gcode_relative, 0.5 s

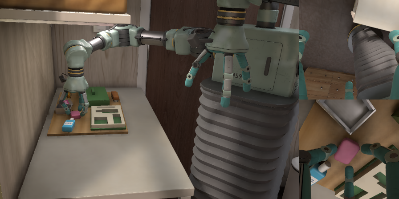R 370 -582 37, 0 0 -100, -85 53 0, 49, tips 0 -33 146, 28 16 147, -28 16 147. L 452 26 294, 0 0 -100, 0 -100 0, 142, tips 0 82 147, 71 -41 147, -71 -41 147. Base. Camera 1067 247 488, -78 -53 -34, -58 81 6

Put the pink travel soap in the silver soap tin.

T1 G91 G1 X0.9 Y0.4 Z2.9 A0.0 B0.0 C0.0 S28.1
T1 M100 (thumb) 0.0 5.5 -2.1
T1 M100 (index) -6.2 -3.5 -1.5
T1 M100 (middle) 6.3 -3.7 -1.5
